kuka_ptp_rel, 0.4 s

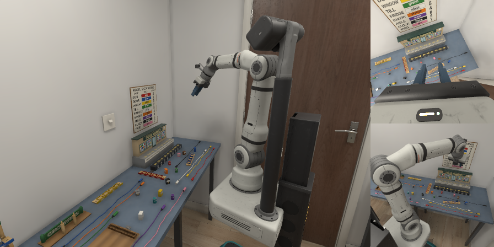R joints 27 -12 103 18 58 -32, 477 -146 482, 58 0 -82, 0 -100 -1, 30. Torso joints 463. Base. Camera -205 836 622, 59 -76 -27, -79 -61 -1

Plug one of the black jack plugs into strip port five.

SET_torso({t1 -36.1})
